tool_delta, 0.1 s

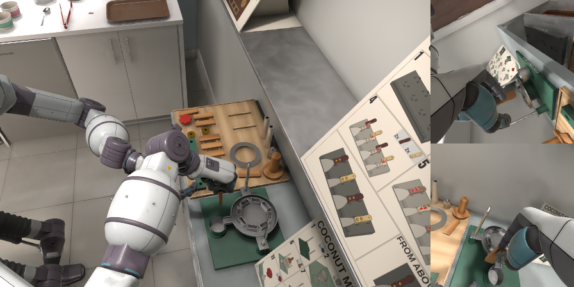R 30 842 547, 8 100 4, 99 -8 -7, 0, tips 21 44 153, 25 70 154, 9 55 80. L -66 882 602, 97 15 21, -21 0 98, 34, tips 21 -31 153, 30 -85 155, 5 -85 154. Base. Camera 1027, 1 76 65, 100 -2 0

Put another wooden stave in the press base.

R484561509499496515501t501510497i501490497m500501498 L500533527500533500501t500500500i500500500m500501500 B500500500
